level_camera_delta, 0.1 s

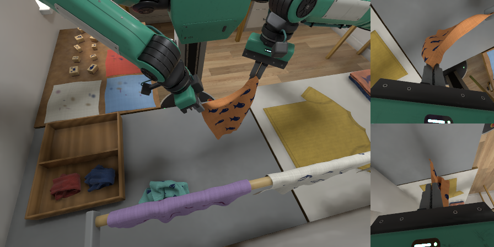R 56 420 318, 50 87 6, -14 1 99, 2. L 214 369 382, -7 99 -12, -90 -1 44, 2. Base. Camera 719, 2 85 52, 100 -3 0

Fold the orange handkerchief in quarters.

R497494503498497517498 L510510499501515499498 B500500500
